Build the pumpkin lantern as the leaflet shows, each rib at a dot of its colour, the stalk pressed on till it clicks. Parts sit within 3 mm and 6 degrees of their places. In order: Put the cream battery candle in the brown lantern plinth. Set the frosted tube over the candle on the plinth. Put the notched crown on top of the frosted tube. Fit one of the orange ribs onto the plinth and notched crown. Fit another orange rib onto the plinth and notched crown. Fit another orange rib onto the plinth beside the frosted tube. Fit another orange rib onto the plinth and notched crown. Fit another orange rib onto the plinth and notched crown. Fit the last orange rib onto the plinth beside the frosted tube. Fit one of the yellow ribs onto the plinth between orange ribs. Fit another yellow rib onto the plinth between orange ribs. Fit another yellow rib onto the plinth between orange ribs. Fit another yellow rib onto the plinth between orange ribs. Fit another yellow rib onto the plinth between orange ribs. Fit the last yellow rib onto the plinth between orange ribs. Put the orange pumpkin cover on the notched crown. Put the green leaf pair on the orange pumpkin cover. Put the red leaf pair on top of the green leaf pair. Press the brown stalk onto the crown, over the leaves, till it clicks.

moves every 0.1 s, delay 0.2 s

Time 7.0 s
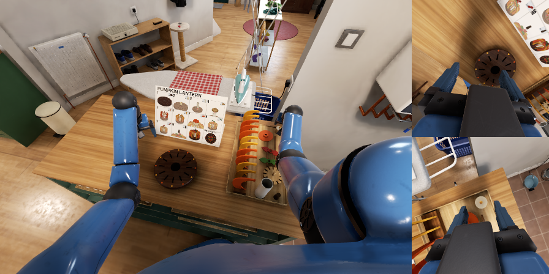C553 R610689422518587547594500465062e572626321 L425658365496599511593500536094e438631285

R488486511500493500500 L467507471507495503500
R491490509500495500500 L466506469506495504500
R495495505500497501500 L466505467506496504500
L467505466506496503500
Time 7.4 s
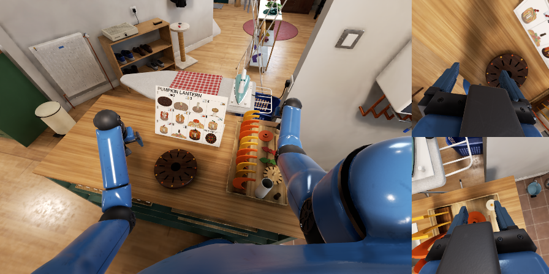C553 R605683427513587548597499475062e571624324 L411661351490597521591500542094e435641270

L468504467505496502500
L470503469504496502500
L473503472504496502500
L476503475503497502500
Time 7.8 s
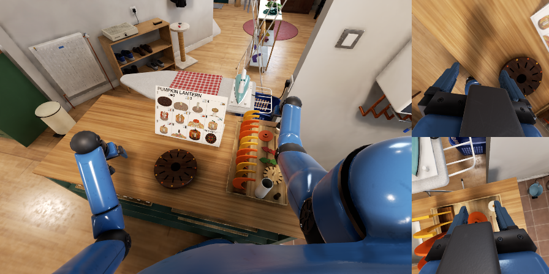C552 R604683428512587548597500476062e572623324 L397663337485595529588500547094e434647256

L481502480502497502500
L487501486502498501500
L493501493
hold
